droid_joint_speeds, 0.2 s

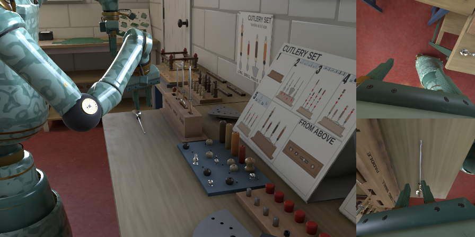R joints 43 14 -42 108 92 -132 3, 447 -39 70, 8 29 -95, -97 -19 -14, 28. L joints 134 69 -127 127 -111 96 -156, 387 317 190, 0 0 -100, 0 -100 0, 110. Torso joints 303. Base. Camera 295 -1134 402, 22 92 -33, 97 -24 -1

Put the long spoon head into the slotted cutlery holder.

[-0.16, -0.08, 0.16, -0.13, 0.01, 0.31, 0.12, 0.74, 0.00, 0.00, 0.00, 0.00, 0.00, 0.00, 0.00, 0.00, 0.000, 0.000, 0.000, 0.00]
